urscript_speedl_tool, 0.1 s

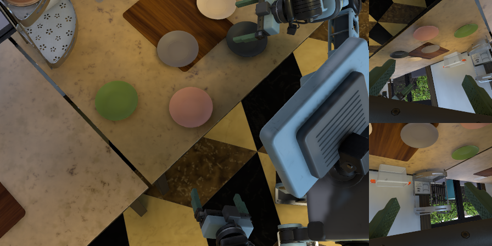R 143 1041 685, -81 58 14, -9 11 -99, 105. L 60 1026 162, -19 60 78, -93 -36 6, 108. Camera 2097, -2 94 33, 100 2 0

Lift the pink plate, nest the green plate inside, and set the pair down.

speedl(in_tool([-0.022, 0.034, 0.094, -0.07, -0.06, -0.35]), a=5) # right
rq_move(105) # right
speedl(in_tool([-0.002, -0.009, 0.128, 0.01, 0.07, 0.32]), a=5) # left
rq_move(98) # left
